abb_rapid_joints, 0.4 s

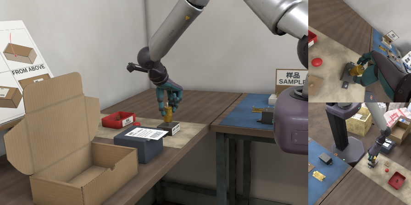R joints 26 55 11 81 121 -56 -59, 556 -284 85, 0 0 -100, -20 -98 0, 39, tips 15 20 125, 23 75 125, 6 73 125, -10 40 61, -22 40 55. Torso joints 675. Base. Camera 94 828 431, 41 -88 -25, -91 -41 -6
MoveAbsJ [26.0,55.0,11.3,80.9,120.9,-56.5,-58.9], vmax, fine, tool0;
g_MoveTo 38.9;
Set_thumb [15.3,20.0,124.7];
Set_index [23.3,74.7,125.3];
Set_middle [5.9,73.0,125.5];
Set_ring [-10.0,40.3,61.1];
Set_little [-21.8,40.2,54.9];
Set_torso [675.0];
Set_base [0.0,0.0,0.0];

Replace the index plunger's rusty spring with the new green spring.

MoveAbsJ [35.2,47.0,9.0,98.0,82.1,-12.9,-75.9], vmax, fine, tool0;
g_MoveTo 36.9;
Set_thumb [15.0,20.1,124.7];
Set_index [23.3,73.0,124.8];
Set_middle [5.9,72.7,125.5];
Set_ring [-10.0,40.3,63.1];
Set_little [-21.8,40.2,57.9];
Set_base [0.0,-0.1,0.0];
